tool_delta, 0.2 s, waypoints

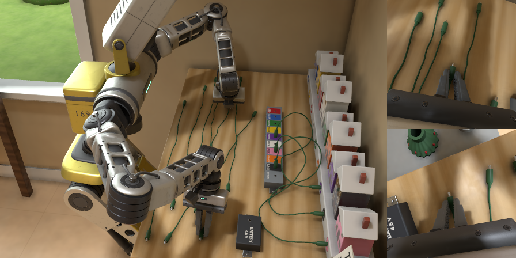R 9 936 768, -9 94 -33, -96 0 27, 11. L 119 935 1364, 6 82 57, 99 0 -10, 11. Base. Camera 951, -1 61 79, 100 2 0

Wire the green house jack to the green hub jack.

R500499499500500500489 L500501500500500500489
